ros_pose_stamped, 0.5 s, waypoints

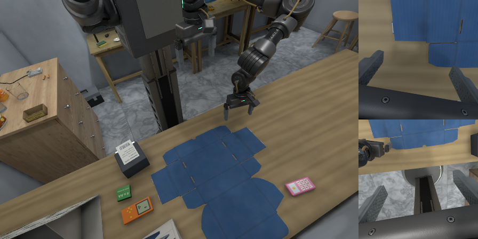R 385 -37 449, 0 0 -100, 0 -100 0, 110. L 457 140 112, 8 -3 -100, -34 -94 0, 110. Base. Camera 818 -334 762, -59 27 -76, 52 84 -11
right_pose: {position: {x: 0.3855, y: -0.0366, z: 0.4490}, orientation: {x: -1.000, y: 0.000, z: 0.000, w: 0.001}}
right_gripper: {position: 0.1100}
left_pose: {position: {x: 0.4569, y: 0.1402, z: 0.1124}, orientation: {x: 0.984, y: -0.172, z: 0.041, w: 0.008}}
left_gripper: {position: 0.1100}
base: {forward: 0.0000, left: 0.0000, turn_left: 0.000}

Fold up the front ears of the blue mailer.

right_pose: {position: {x: 0.3854, y: -0.0352, z: 0.4499}, orientation: {x: -1.000, y: -0.001, z: 0.000, w: 0.000}}
left_pose: {position: {x: 0.4559, y: 0.1419, z: 0.1121}, orientation: {x: 0.984, y: -0.172, z: 0.041, w: 0.008}}
base: {forward: -0.0001, left: 0.0000, turn_left: -0.104}
